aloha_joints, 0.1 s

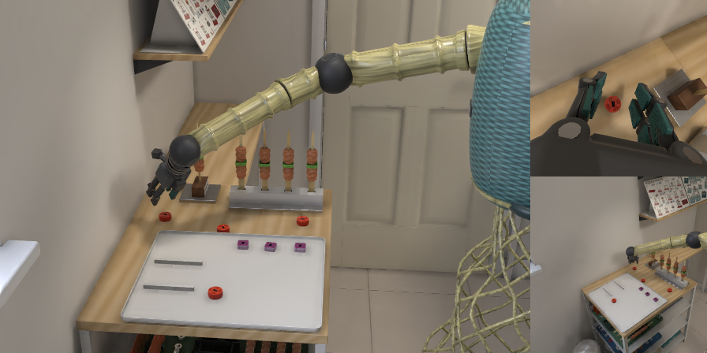R joints 78 4 76 46 51 69 95, 1045 -24 87, 49 -37 -79, -61 -79 0, 50. Torso joints 820. Base. Camera 287 1757 1049, 22 -88 -43, -97 -24 0
[1.354, 0.071, 1.328, 0.804, 0.887, 1.209, 1.660, 0.45, 0.820, 0.000, 0.000, 0.000]

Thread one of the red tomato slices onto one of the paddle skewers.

[1.344, 0.063, 1.325, 0.784, 0.885, 1.203, 1.664, 0.45, 0.820, 0.000, 0.000, 0.000]
